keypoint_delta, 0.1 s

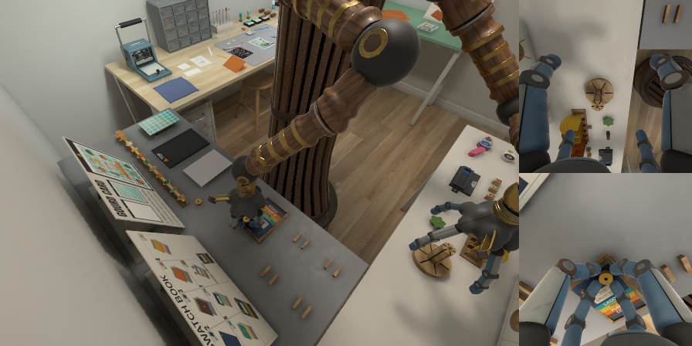R -23 821 440, 0 100 0, 63 0 78, 30, tips 0 -25 178, 25 0 178, 0 25 179, -24 -1 178. L 556 645 272, 0 100 0, -100 0 -1, 195, tips 0 110 179, 110 0 179, 0 -110 179, -110 0 179. Base. Camera 859, 2 78 62, 100 -3 0

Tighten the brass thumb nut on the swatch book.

R500500500513501488487501513t500501500i500500500m500500500 L500500500500500500500500500 B500500500
